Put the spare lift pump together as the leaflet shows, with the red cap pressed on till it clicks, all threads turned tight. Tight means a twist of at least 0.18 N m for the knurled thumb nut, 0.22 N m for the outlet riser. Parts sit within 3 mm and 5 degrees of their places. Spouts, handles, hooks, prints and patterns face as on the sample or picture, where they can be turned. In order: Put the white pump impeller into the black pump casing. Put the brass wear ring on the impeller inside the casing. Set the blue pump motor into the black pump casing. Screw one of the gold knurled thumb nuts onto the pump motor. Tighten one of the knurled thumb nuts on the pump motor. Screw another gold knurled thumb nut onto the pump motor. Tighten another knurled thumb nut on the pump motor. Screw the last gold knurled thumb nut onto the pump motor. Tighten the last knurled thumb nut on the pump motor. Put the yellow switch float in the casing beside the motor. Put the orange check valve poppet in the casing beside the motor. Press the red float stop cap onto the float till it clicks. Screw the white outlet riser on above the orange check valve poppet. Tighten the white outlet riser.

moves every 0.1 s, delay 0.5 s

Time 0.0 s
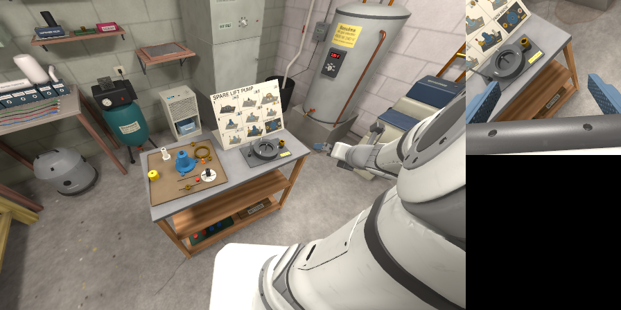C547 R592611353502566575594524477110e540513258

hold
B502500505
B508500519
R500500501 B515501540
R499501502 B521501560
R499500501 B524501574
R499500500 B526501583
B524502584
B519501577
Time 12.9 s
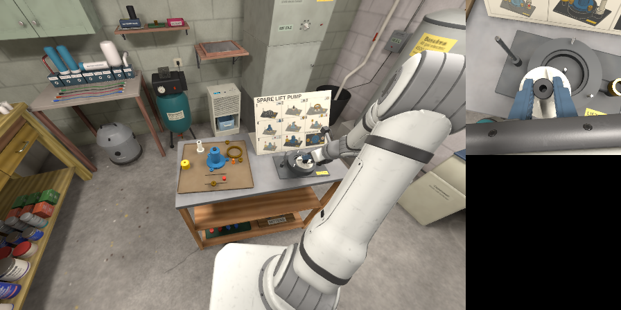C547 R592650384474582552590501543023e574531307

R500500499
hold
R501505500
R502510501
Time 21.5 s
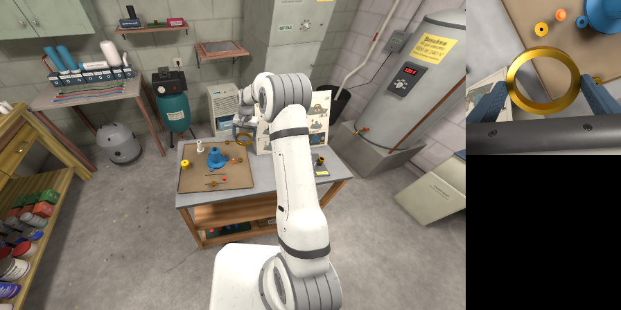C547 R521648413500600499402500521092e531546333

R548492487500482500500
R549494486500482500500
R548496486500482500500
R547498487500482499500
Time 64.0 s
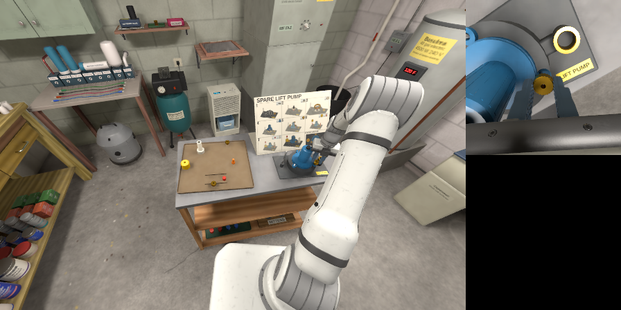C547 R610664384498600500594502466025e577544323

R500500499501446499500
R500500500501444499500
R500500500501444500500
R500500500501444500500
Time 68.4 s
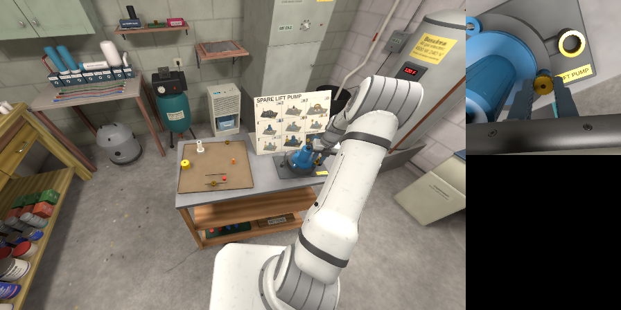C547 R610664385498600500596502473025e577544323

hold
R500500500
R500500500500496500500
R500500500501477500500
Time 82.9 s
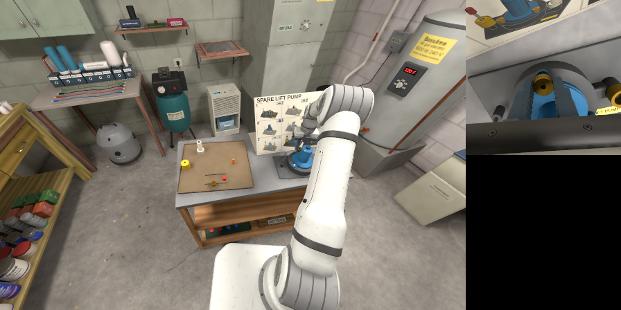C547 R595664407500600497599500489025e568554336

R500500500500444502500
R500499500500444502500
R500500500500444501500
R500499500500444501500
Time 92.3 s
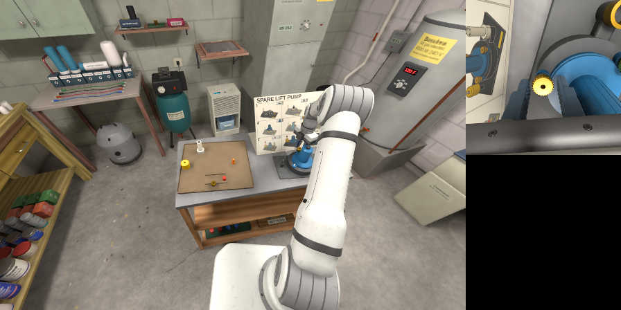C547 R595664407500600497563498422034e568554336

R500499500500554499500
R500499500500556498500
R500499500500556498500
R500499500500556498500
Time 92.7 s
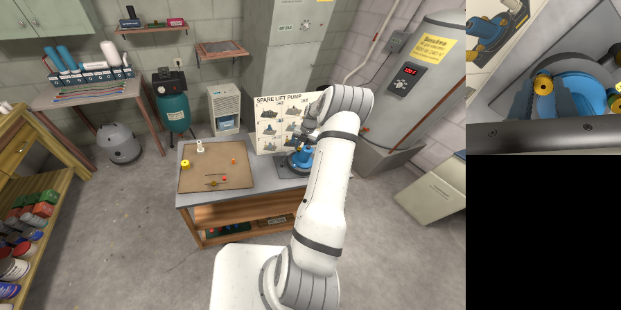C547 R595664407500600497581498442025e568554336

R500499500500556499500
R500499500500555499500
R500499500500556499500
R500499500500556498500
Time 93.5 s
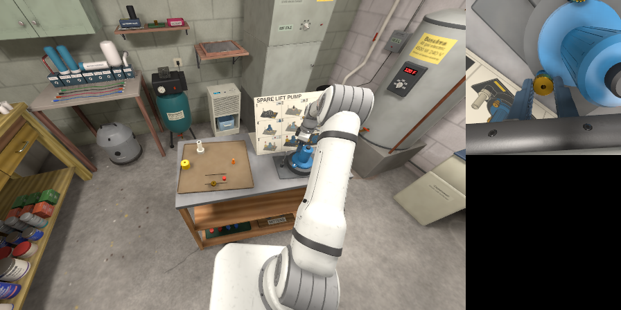C547 R595664407500600497430498429025e568554336

R500499500500556498500
R500499500500556499500
R500499500500556499500
R500499500500556498500
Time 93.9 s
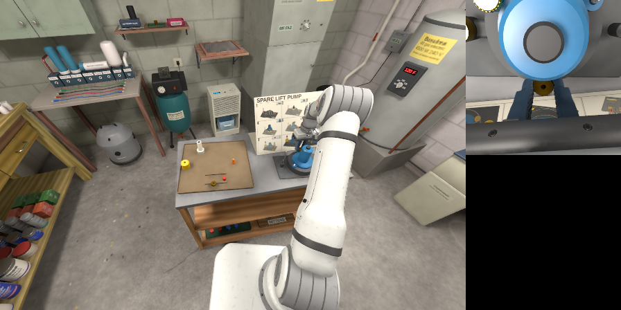C547 R595664407500600497400500504025e568554336

R500499500500556498500
R500499500500555498500
R500499500500555498500
R500499500500556499500
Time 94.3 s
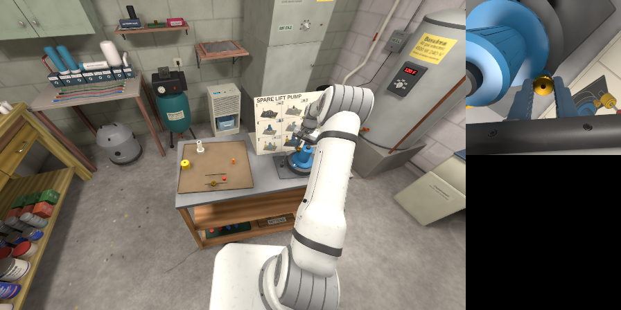C547 R595664407500600497428502569025e568554336

R500499500500556499500
R500499500500556498500
R500499500500556498500
R500499500501556498500
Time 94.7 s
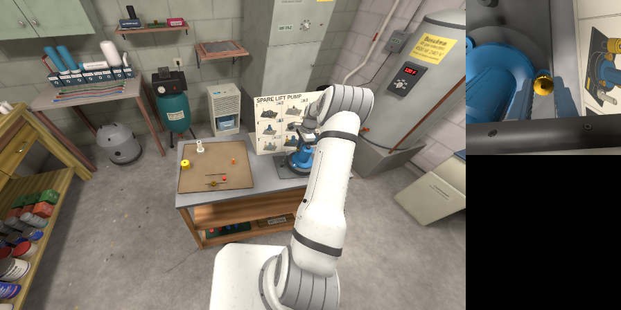C547 R595664407500600497513503599025e568554336

R500499500501556498500
R500499500501553498510
R500499500500535499509
R500499500500516499500
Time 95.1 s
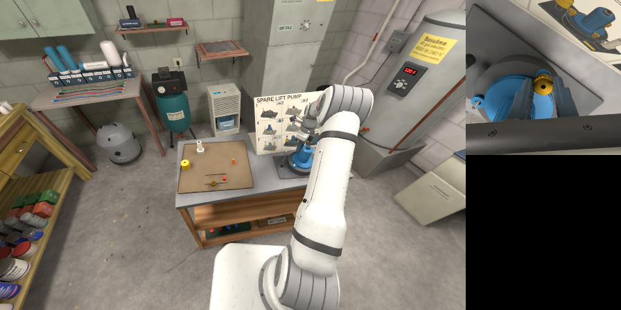C547 R595664407500600496576502565025e568554336

R500500499500505500500
hold
R501500500500500500500
hold
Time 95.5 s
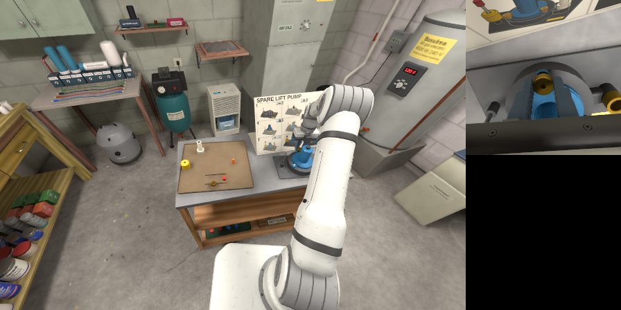C547 R595664407500600497600500490033e568554336

R500500500
hold
hold
R500500500500477500500
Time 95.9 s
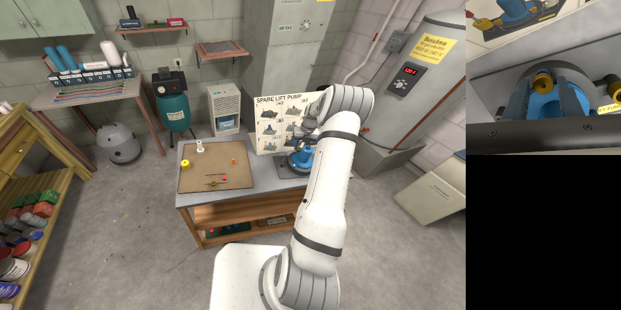C547 R595664407500600497599500485034e568554336

R500500500500454501500
R500500499500445502500
R500500499500444502500
R500499500500444501500
R500499500500444501500
R500500500500444501500
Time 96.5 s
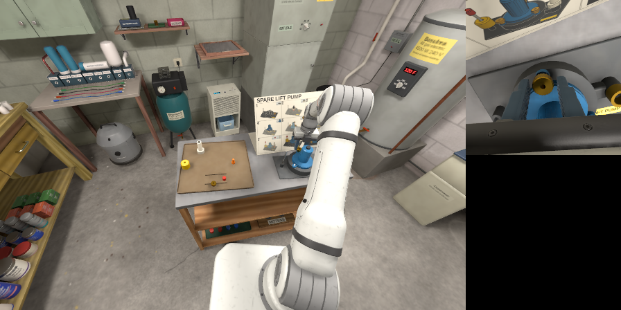C547 R595664407500600497600500508034e568554336

R500500500500444501500
R500500500499444501500
R500500499499444502500
R500500500500444502500
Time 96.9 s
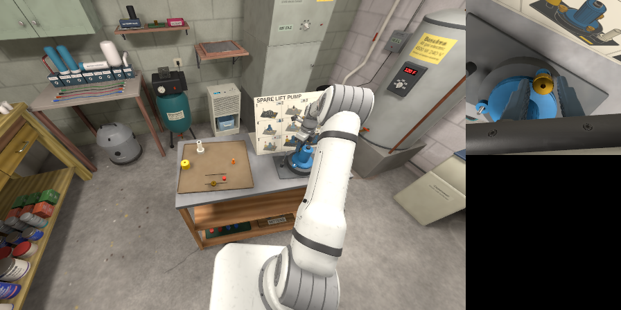C547 R595664407500600497561502579034e568554336

R500499500500444501500
R500499500500444501500
R500500500500448501483
R500500500500465501500
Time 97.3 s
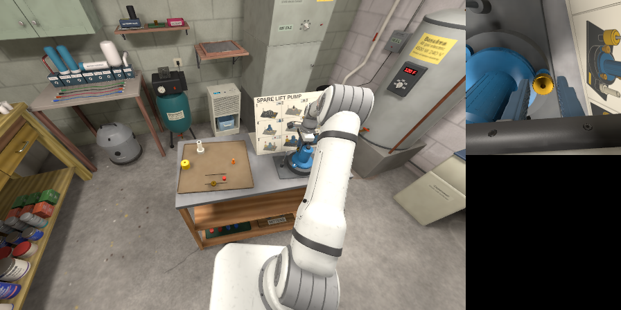C547 R595664407500600497482503598034e568554336

R500499499500487500500
R500499499500517500500
R500499499500542499500
R500499499500553499500
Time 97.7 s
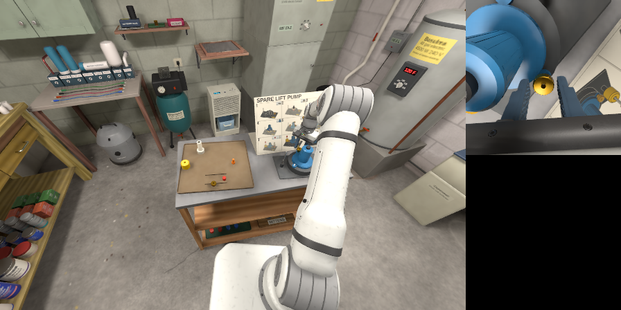C547 R595664407500600497416502554034e568554336

R500499499500554499500
R500499499500554498500
R500499500500555498500
R500499500500556499500
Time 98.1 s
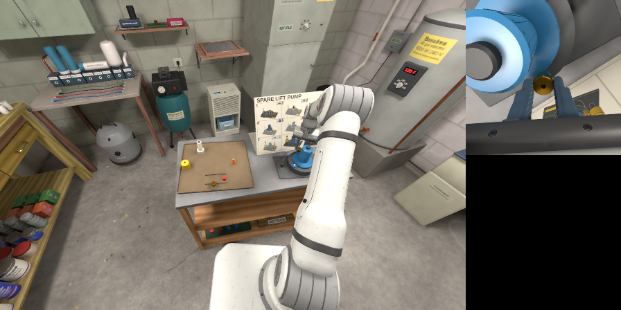C547 R595664407500600497415501552025e568554336

R500499500500556499500
R500500500500556499500
R500500500500555499500
R500500500500556499500
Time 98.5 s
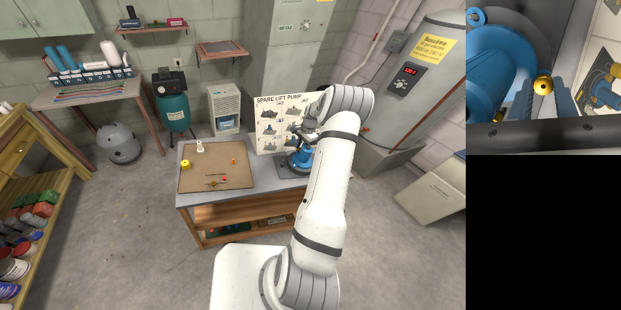C547 R595664407500600497477503597025e568554336

R500500500500556498500
R500500500500555498500
R500500500500552499500
R500499499500533499500
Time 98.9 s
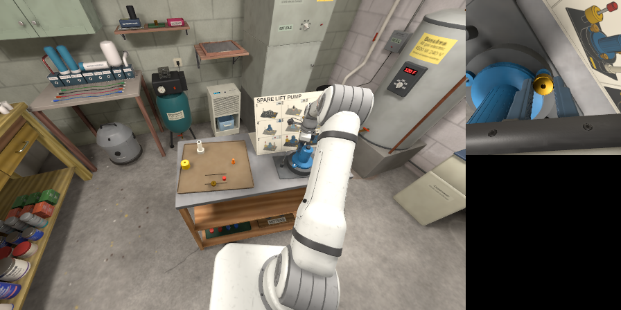C547 R595664407500600497546503589025e568554336

R500499499500514499500
R500499500
hold
hold
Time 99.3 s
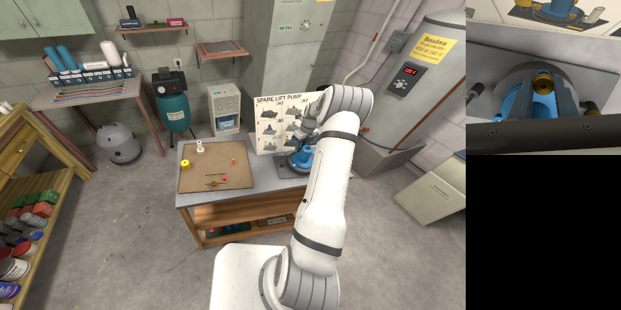C547 R595664407500600497596501528025e568554336

hold
hold
hold
hold
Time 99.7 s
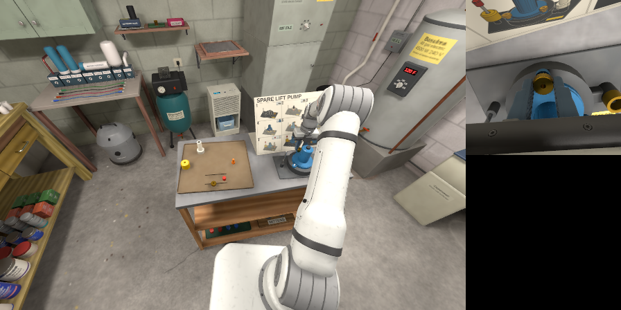C547 R595664407500600496600500499025e568554336

R500499500501508500500
R500499500501514500500
R500499500500511500500
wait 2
R500499500500501500510
R500499500500501500509
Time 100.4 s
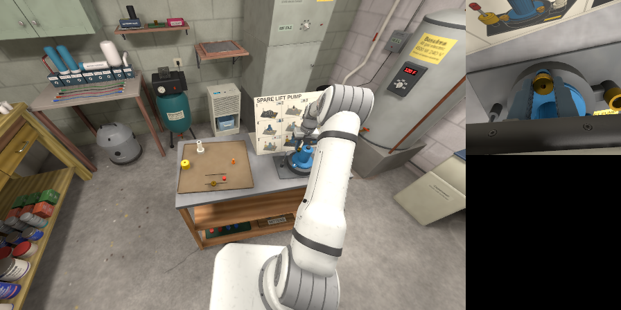C547 R595664407500600497599500490025e568554336

hold
hold
R500500500500496500500
R500500500500477500500
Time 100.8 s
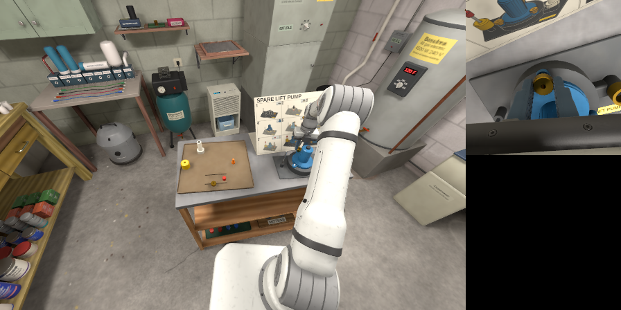C547 R595664407500600497599500486025e568554336

R500499499500457501500
R500499499500446501500
R500500500500444501500
R500500500500444501500
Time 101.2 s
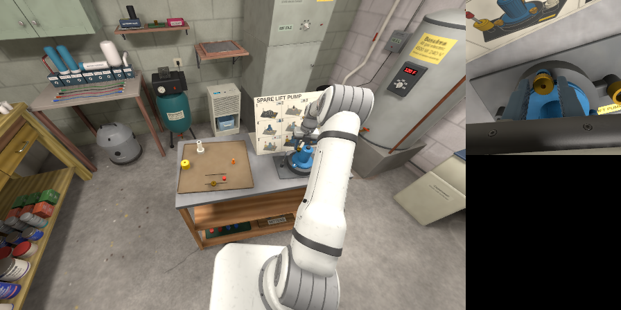C547 R595664407500600497599500488034e568554336

R500500500500444502500
R500499499500444502500
R500500499499444501500
R500500500500445501500
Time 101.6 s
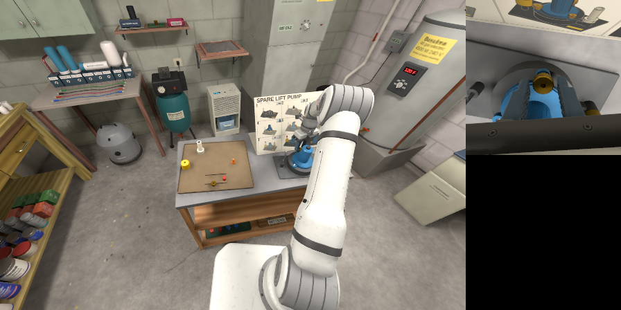C547 R595663407500600497582501557034e568554336

R500500500500445502500
R501499500500444501500
R500500500500444501500
R499500500499444501500
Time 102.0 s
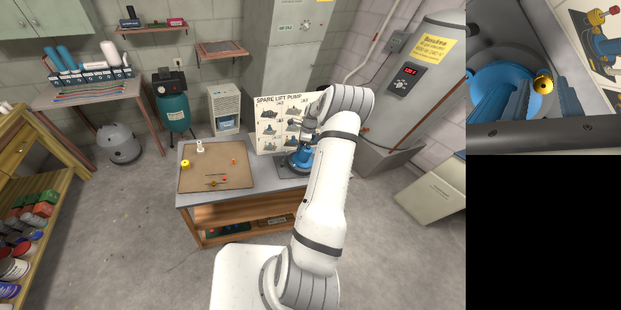C547 R595663407500600497513503599034e568554336

R500500500499444501500
R500500500500444501500
R500499500500444502500
R500499499500444502500
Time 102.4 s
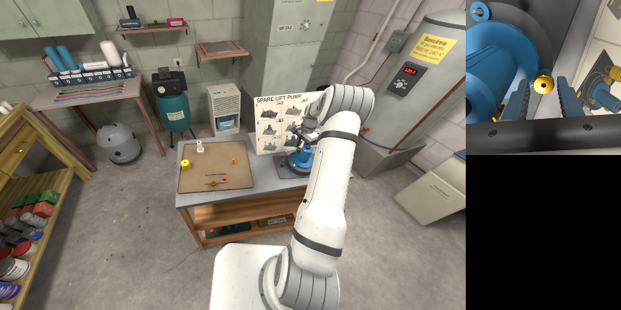C547 R595663407500600497436502577034e568554336

R501498500500448501500
R500487500500467500500
R498474499500487500500
R489464495500494500500
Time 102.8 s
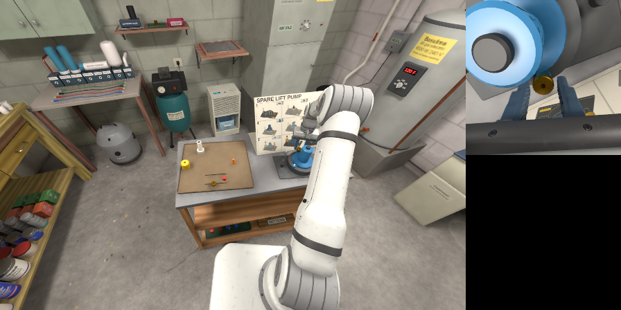C547 R595663407500600497400500504034e568554336

R478461490500492500500
R465467486500488500500
R457478483500484500500
R454488481500482500500
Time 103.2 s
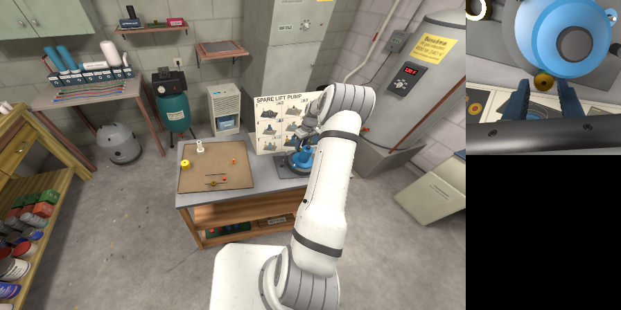C547 R594658407500600497411499455034e567551334

R453493480500482500500
R452497480500482501500
R452500480500482501500
R453503481500482500500
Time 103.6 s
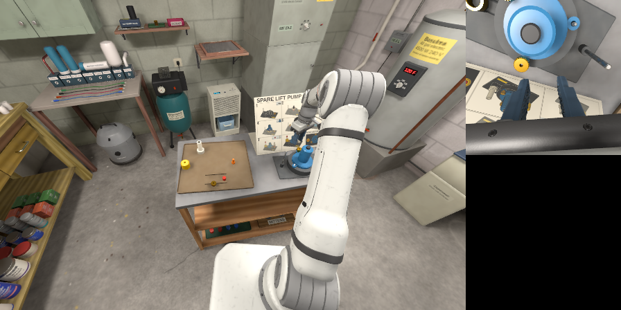C547 R581645402501600498420499440034e559540326

R453504481500482500500
R452506481500481501500
R452507480500481501500
R453507480500482501500
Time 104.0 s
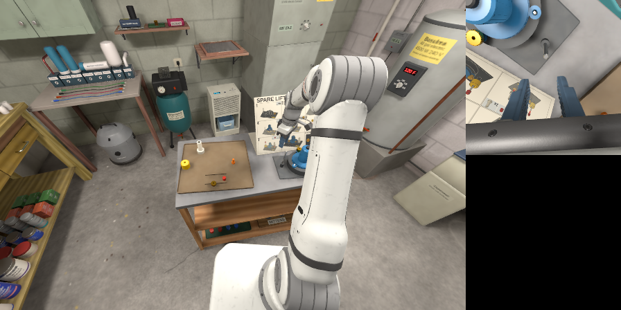C547 R560643394501600498439499421034e549532318

R453507481500482501500
R454508481500482500500
R454509481500483500500
R455510482499483501500
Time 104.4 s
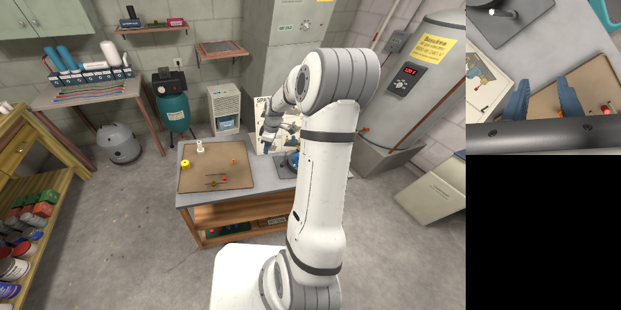C547 R540646386501600499464500407034e540529314

R456510482499483501500
R458510483500484501500
R458511482500484501500
R460512483500484501500
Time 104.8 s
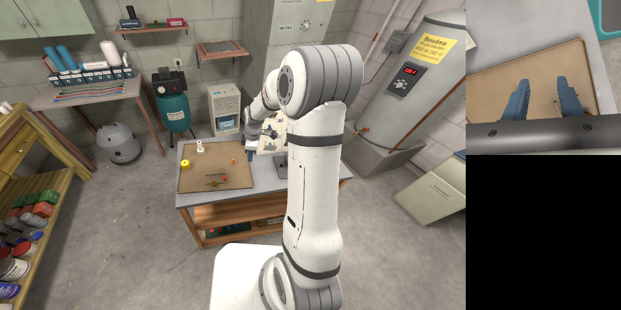C547 R522649379502600500487500401034e534528311

R461513485500485501500
R463514485500486501500
R467517486500487500500
R474519490500490500500
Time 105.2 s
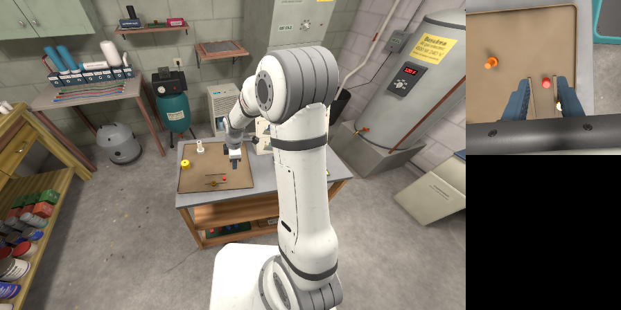C547 R501654370501600499514499401034e523529310

R482519493500494501500
R492512496500497501500
R498504498
hold
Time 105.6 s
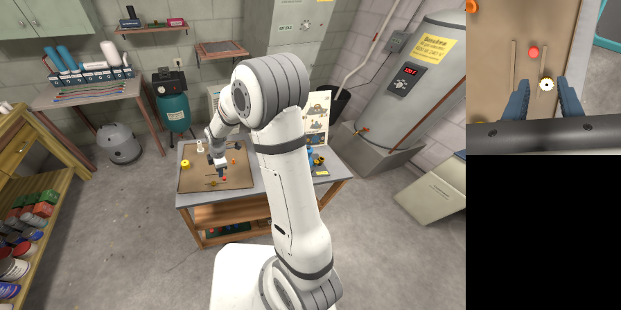C547 R485660364501600500535499406034e514532311

hold
R500506500
R500513500
R500518500
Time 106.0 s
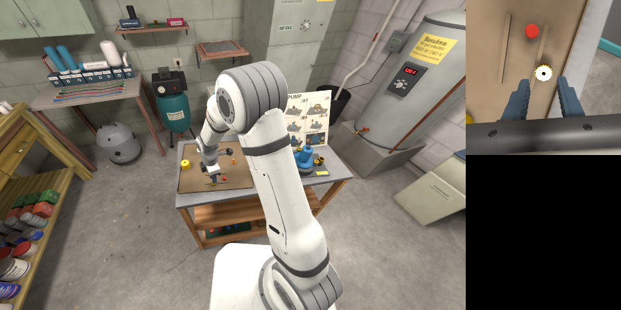C547 R480666362501600500541499409034e509534313

R501519500
R501517500
R500514500
R500507500
R500502499
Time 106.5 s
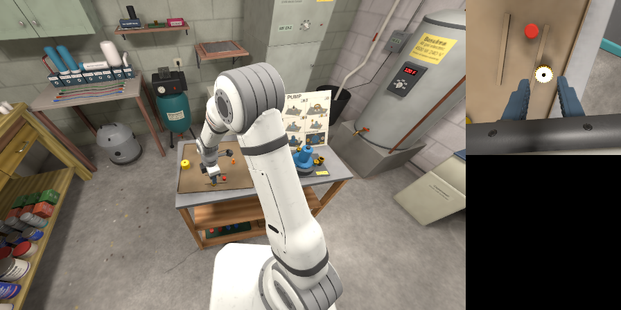C547 R480669362500600499541499409034e508537315

hold
R500500500500500500485
hold
hold
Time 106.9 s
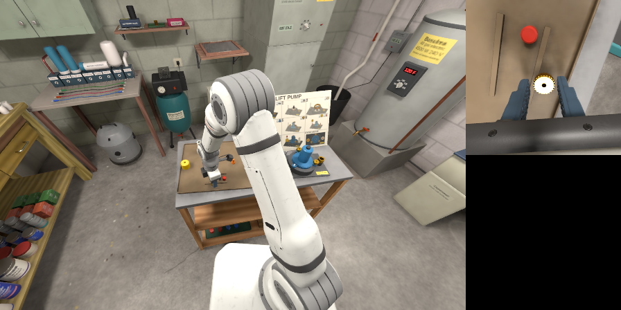C547 R480676362500600499541499409034e506540318

hold
R500498500
R502489500
R507480500500499500500
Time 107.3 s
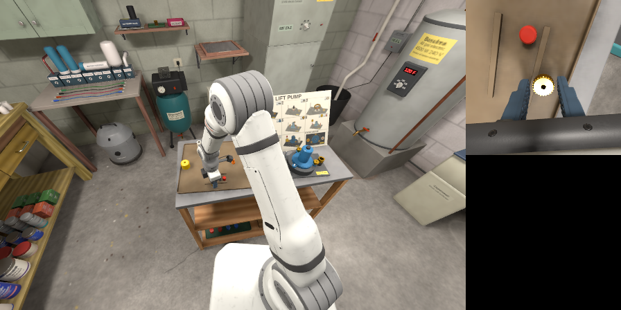C547 R480676362500600499541499409027e506540318

R523477500500496500500
R540478500500493500500
R550482499500491500500
R553486499500491500500
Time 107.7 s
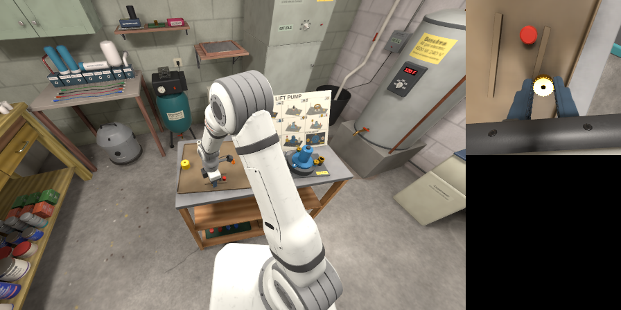C547 R481675362500600499541499409025e507539317

R553489500500491499500
R553490500500490499500
R554491499500490499500
R554492500500491499500
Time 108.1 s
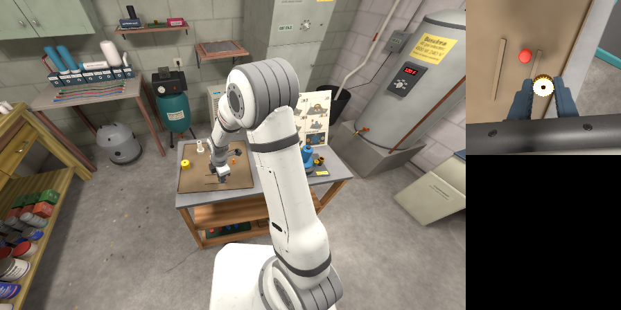C547 R495666362500600500549500413025e517532312

R554493500500491499500
R553494500500490500500
R552494501500491500500
R551494503500491499500
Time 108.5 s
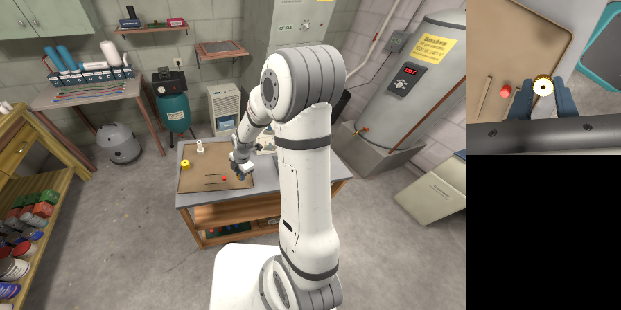C547 R518661361500600500561500421025e530527309

R550495506500491499500
R549496508500492499500
R547497510500492499500
R544497513500492499500
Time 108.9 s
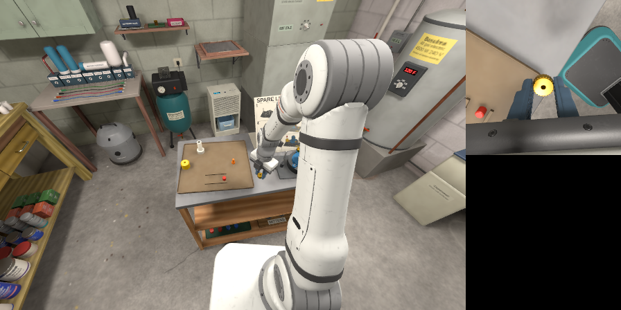C547 R541658361499600500571500430025e541525307

R541498517500493500500
R538500520500494500500
R531502526500495499500
R524504529500496499500
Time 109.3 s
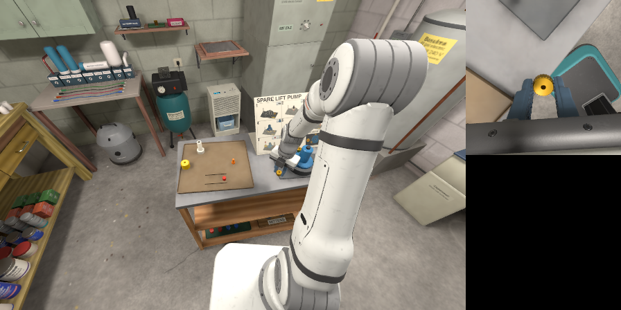C547 R559657363500600499579500438025e548525307

R516505529500497500500
R509504526
R503502515
R500500505
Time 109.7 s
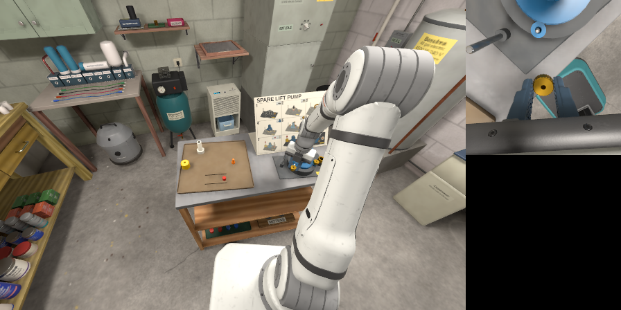C547 R578657372500600499585500447025e558530313

hold
hold
R499504500501500499500
R499507500
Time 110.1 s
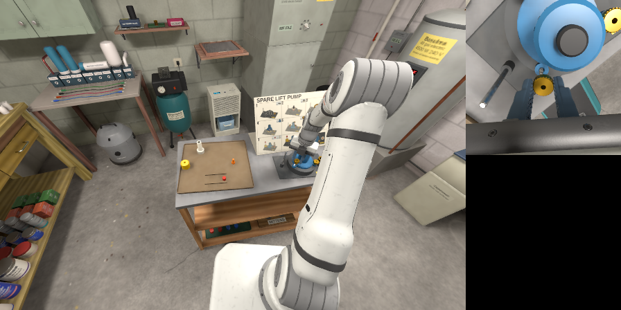C547 R583658382500600499586500450025e561536319

R500508500501499499500
R500507500
R500507499501500499500
R500507499501504499506
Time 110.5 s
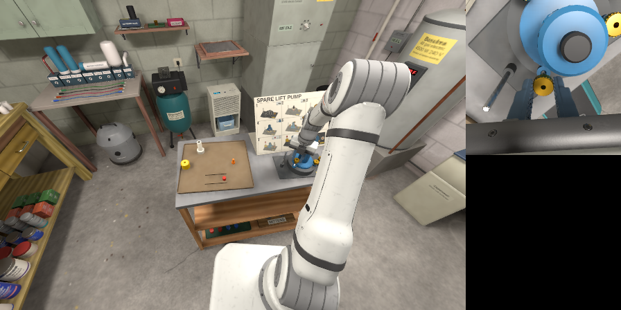C547 R583659383500600499586500450025e561536319

R500504500501523500500
R500501501501543501500
R500500500501553501500
R500500500501556501500
